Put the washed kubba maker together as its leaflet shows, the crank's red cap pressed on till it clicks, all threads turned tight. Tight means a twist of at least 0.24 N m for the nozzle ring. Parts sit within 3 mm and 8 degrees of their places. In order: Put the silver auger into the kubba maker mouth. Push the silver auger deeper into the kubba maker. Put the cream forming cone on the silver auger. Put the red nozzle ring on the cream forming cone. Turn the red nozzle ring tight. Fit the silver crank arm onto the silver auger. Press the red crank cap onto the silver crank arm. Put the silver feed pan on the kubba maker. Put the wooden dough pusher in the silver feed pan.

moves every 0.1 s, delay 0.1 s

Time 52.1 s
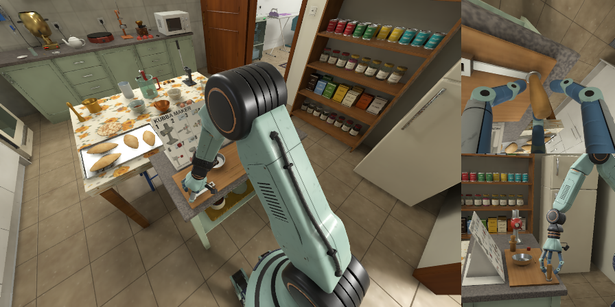C548 R457669337466594493421467448041t500472647i525514646m476514646e509535307

Rt500505500i496498500m504498500
Rt500505500i496498500m504498500
Rt500505500i496498500m504498500
Rt500505500i496498500m504498500
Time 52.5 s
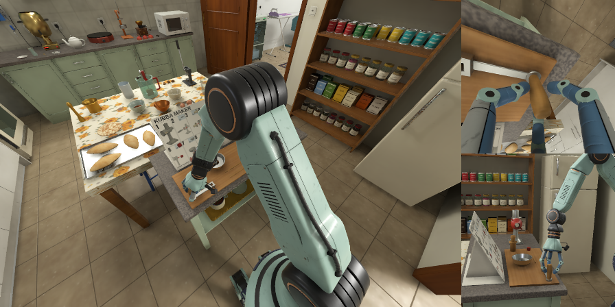C548 R457669337466594493421467448028t500479647i519512646m481511646e509535307

Rt500505500i496497500m504497500
Rt500500499i496497500m500499500
Rt500499500i499499500m499500500
Rt500509496i490494495m511493495
Rt500518492i482489489m521488488
Rt500518492i481489488m521488488
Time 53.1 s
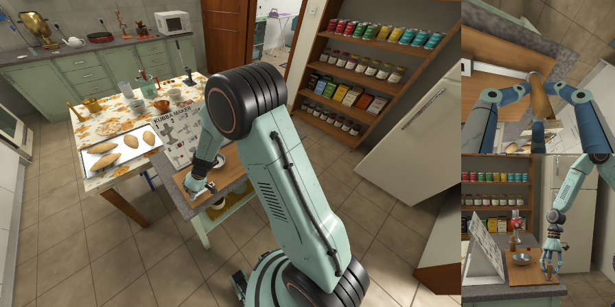C548 R457669337466594493421467448022t500482646i516509646m483510646e509535307

hold
hold
R501489500497503501500
R502478501494506502500
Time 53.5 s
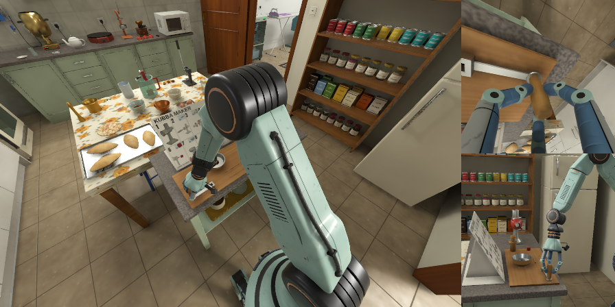C548 R457668337466594493421467448020t500483646i515509646m484510646e510534307

R504473502491509503500
R505470502489512504500
R507467503488513504500t500518491i480488488m521488488
R509464502487513503500t500520489i477487485m523487485
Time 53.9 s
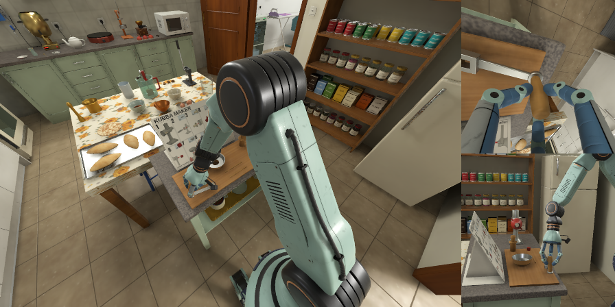C548 R459656337460590486416457466020t500482646i515509645m484509646e517529304

R511461501487513502500t500522487i475486483m526485483
R513458501487513502500
R515455502487513503500
R516454502487513502500t500522488
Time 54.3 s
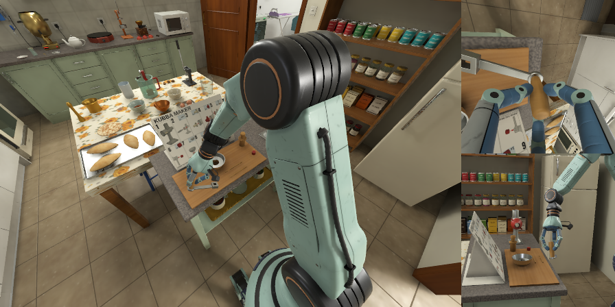C548 R464638338453585477413451492019t500483646i515509645m484509646e526522298

R517452501487513502500
R518451500487513502500
R518451501488513501500
R517453501488513501500
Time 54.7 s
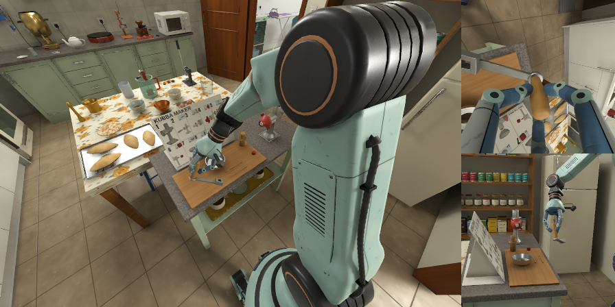C548 R470620338447580473415449516019t500483646i515509645m485509646e532517291

R514459501488512501500
R511467501490511501500
R508476502492508500500
R506483501494506500500
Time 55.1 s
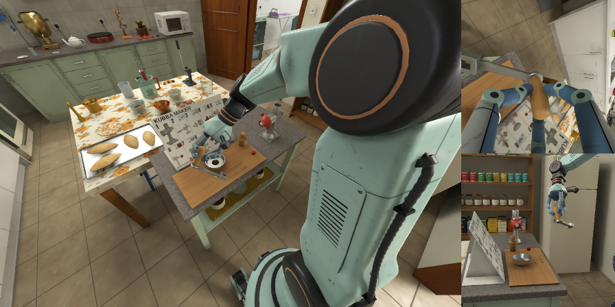C548 R477600338440574470422454542019t500483646i515509645m485509646e538513283

R503491501
R501497500
R500500500499500500500
hold
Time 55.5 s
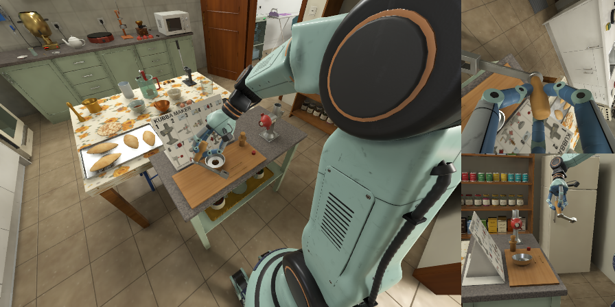C548 R478597339439573470423455546019t500483646i515509645m485510646e539513282

hold
B500499500
B501497501
B502494501
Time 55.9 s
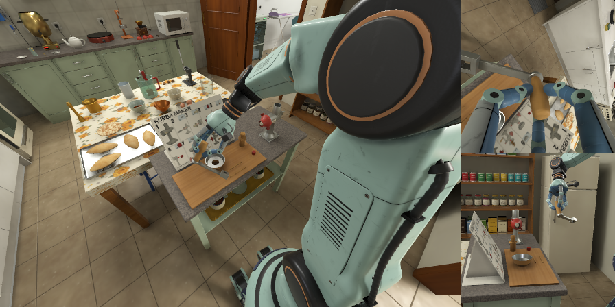C548 R478597339439573469423456547019t500483646i515509645m485510646e539513282

B502492501
B502490501
B503488502
Rt500522487i476485484m525486483 B504486503
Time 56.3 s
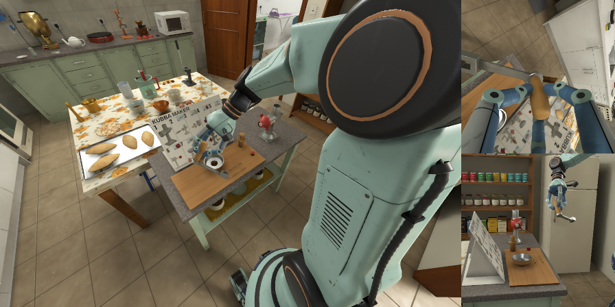C548 R478597339439573469423456547019t500483646i515509645m485510646e539513282

B504483503
B505481503
B505480503
B505478504
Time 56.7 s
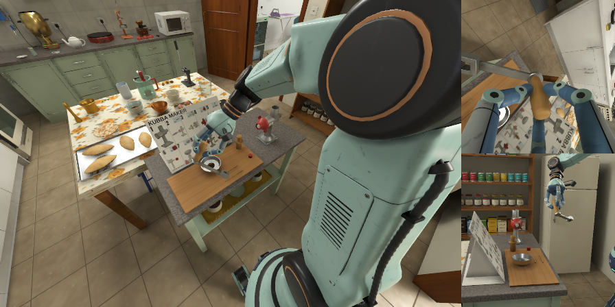C548 R478597339439573469423456547019t500483646i515509645m485510645e539513283

B506475504
B507474504
B507472505
B508471505
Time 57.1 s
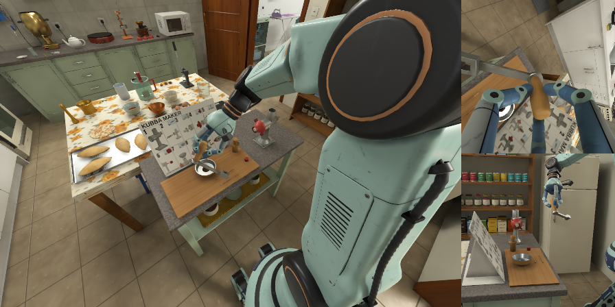C548 R478597339439573469423456547019t500483646i515509645m485510645e540513283

B508469505
Rt501523487i475486484m524485484 B508468505
B508466506
B509465506
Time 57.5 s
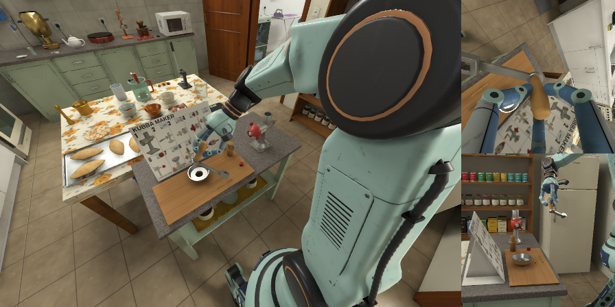C548 R478597339439573469423456547019t500483646i515509645m485510645e540513284

B509464506
B510463506
B510462506
B510462506
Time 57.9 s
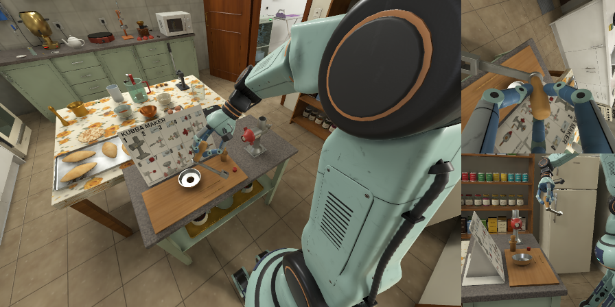C548 R478597339439573469423456547019t500483646i515509645m485510645e540513284

B510461506
B510460507
B510460507
B510459507
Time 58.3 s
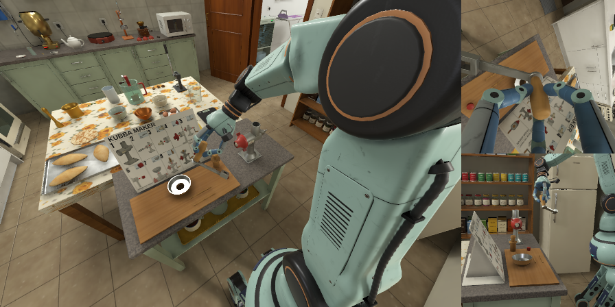C548 R478597339439573469423456547019t500483646i515509645m485510645e540513284

B511459507
B511460507
B510460506
B510460506
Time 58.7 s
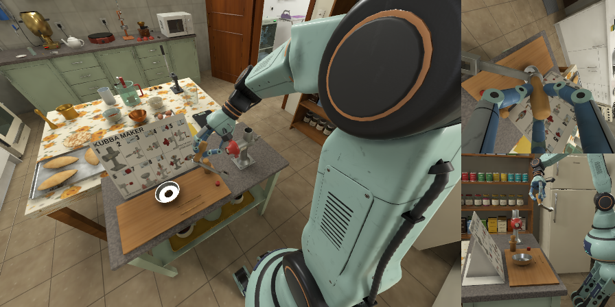C548 R478597339439573469423456547019t500483646i515509645m485510645e540513283

B510460507
B510461507
B510462506
B510463506
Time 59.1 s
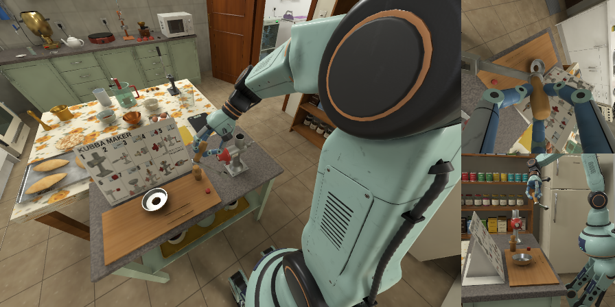C549 R478597338439573469424456547019t500483646i515509645m485510645e540513283

B509463506
Rt501523486i476487484 B509464506
B509466506
B508467505
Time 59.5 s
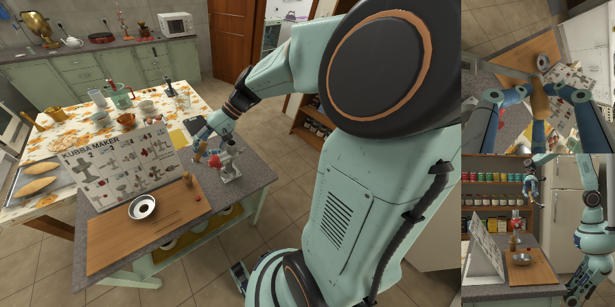C548 R478597339439573469423456547019t500483646i515509645m485510645e539513282

B508468505
B508470505
B507471505
Rt501523487m524485485 B507473504
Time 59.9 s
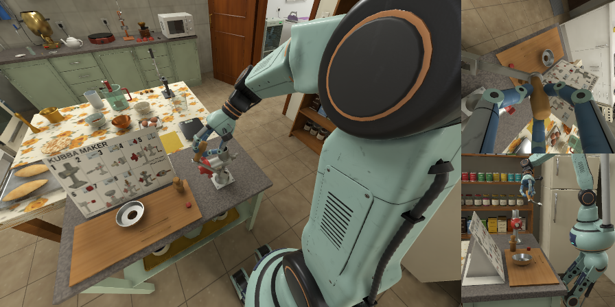C548 R478597339439573469423456547019t500483646i515509645m485510645e538513282

Rt501523487i476486485 B507474504
Rt501523487 B506477504
Rt501523486m524485484 B505478504
Rt501523486 B505480503
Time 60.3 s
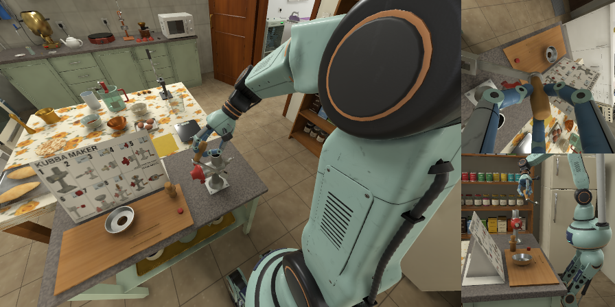C548 R478597338439573469423456547019t500483646i515509645m485510646e539513282

Rt501523486 B504482503
Rt501523486 B504485503
Rt501523486 B504487502
Rt501523486 B503489502
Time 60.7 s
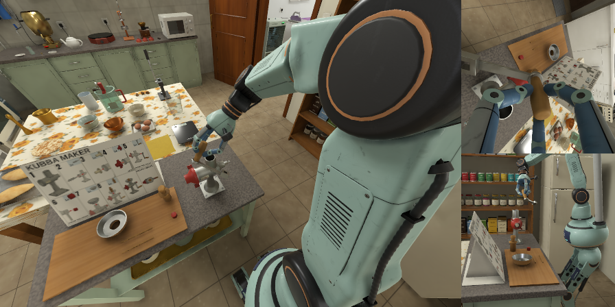C548 R478597339439573469423456547019t500484646i515509645m485510646e539513283

Rt501523486 B502491502
Rt501523486 B501493501
Rt501523486 B501495500
Rt501523486
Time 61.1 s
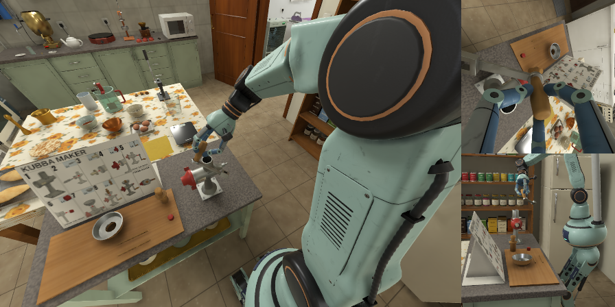C548 R478597339439573469423456547019t500484646i515509645m485510646e539513282

Rt501523486
Rt501523486
Rt501523486
Rt501523486
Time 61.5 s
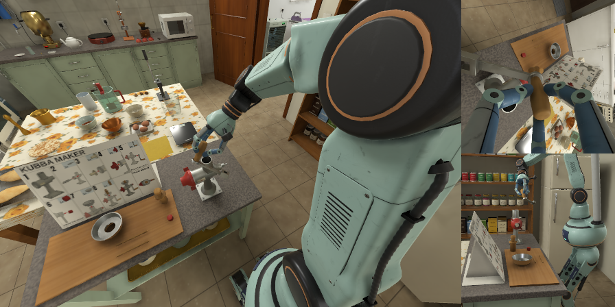C548 R478597339439573469423456547019t500484646i515509645m485510646e539513282

Rt501523486
Rt502523486
Rt502523486
Rt502523486
Rt502523486i475486484
Rt502523486
R504504504498502501500t502523486m524485485
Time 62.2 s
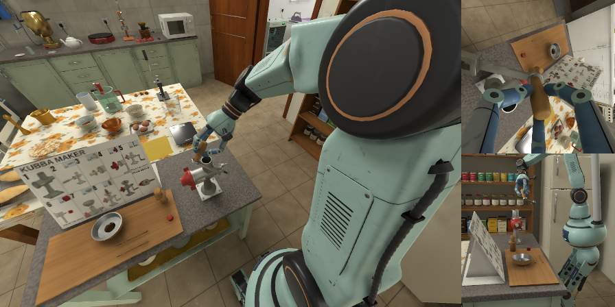C548 R478597339439573469423456547019t500484646i515509645m485510646e539513282

R510511512494504501500t502523486
R516516519490506502500t502523486
R520520524488508503500t502523486
R524522528487509504500t502523486
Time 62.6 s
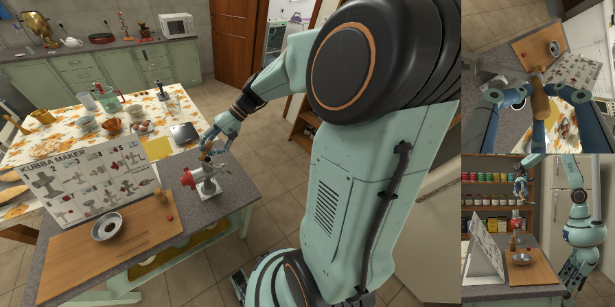C548 R483602344435568466428459556019t500484646i515509645m484510646e538515289

R527523531486509504500t502523486
R528523534486509504500t502523486
R528524535486508503500t502523486
R527525535485508503500t502523486
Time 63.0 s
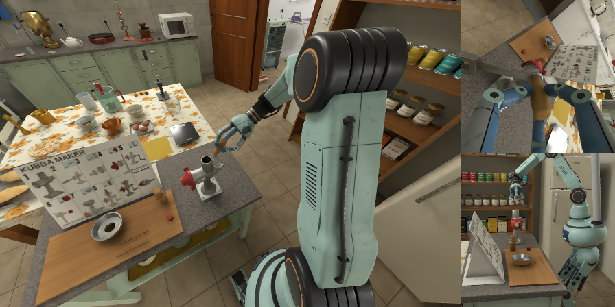C548 R496613360426555462440471574019t500484646i515510645m484510646e543528313

R525525534485509504500t502523487
R522526534485509504500t502523487
R518526532486508504500t502523487
R514527530486508504500t502523487
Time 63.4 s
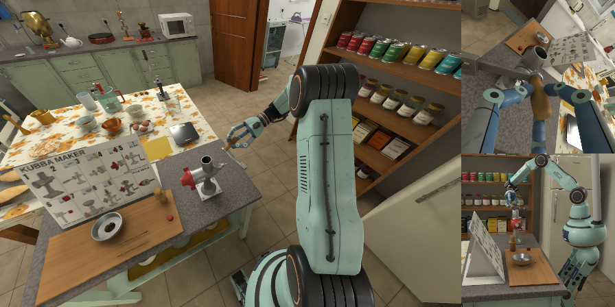C548 R506624375419542460451487586019t500484646i515510645m484510646e549546330

R511528528485509504500t502523487
R506529526485509504500t502523487
R502529524485508504500t502523487
R499528521485508504500t502523487
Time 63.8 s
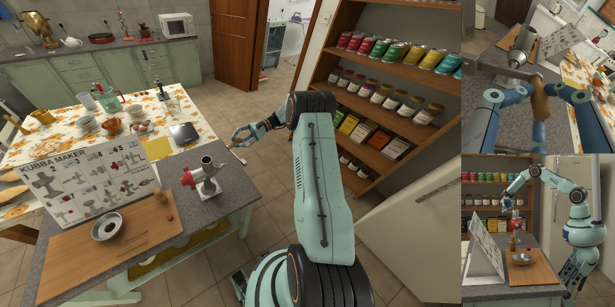C548 R509636387412529462461505592019t500484646i515510645m484510646e554565341

R496528518485508504500t502523487
R493526515485508504500t502523487
R491524512486507503500t502523487
R490519507490506502500t502523487
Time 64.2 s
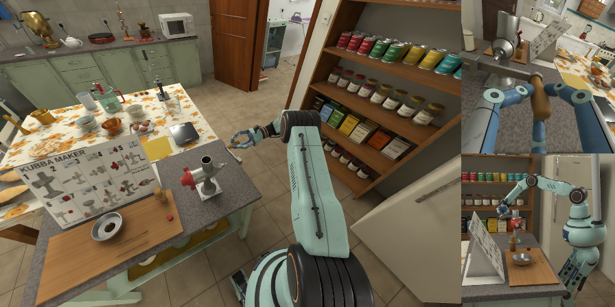C548 R506647393407516466470524592019t500484646i515510645m484510646e555583347

R488515504493505502500t502522487
R491509502496503501500t502522487i475485484
R496504500498501500500t502522487
Rt502523487
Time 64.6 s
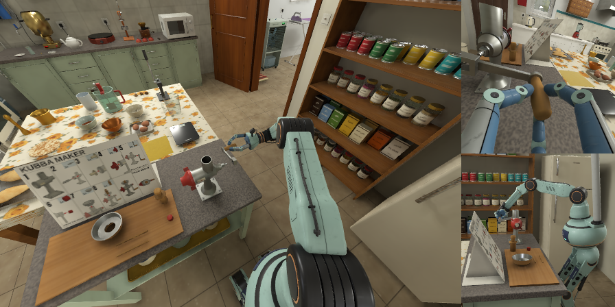C548 R503652394406512469474530592019t500484646i515510646m484510646e554587348

Rt502522486
Rt502522486
R496498499501501500500t502522486
R490497496503501499500t502522487
